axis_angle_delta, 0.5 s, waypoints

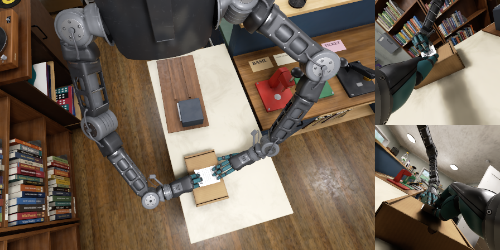R 490 36 93, -13 71 -70, -5 70 71, 0, tips 15 42 124, 24 50 125, 5 51 123, -10 43 56. L 450 202 32, 6 -24 -97, -27 93 -25, 30, tips 56 -104 74, 27 -145 95, 4 -153 102, -17 -142 102. Camera 583 -8 1065, -34 4 -94, 18 98 -2

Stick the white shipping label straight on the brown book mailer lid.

right position: 0.0 0.0 0.0; thumb: 0.4 3.2 -1.6; index: -0.6 -2.0 -1.1; middle: 0.0 -1.5 -0.9; ring: 0.0 0.0 0.0
left position: -0.1 0.5 -1.5; rotation: 0.05 -0.87 0.48 0.1; gripper: 3.0; thumb: 0.1 0.0 0.1; index: 0.0 0.0 0.0; middle: 0.0 0.0 0.0; ring: 0.0 -0.3 -0.4
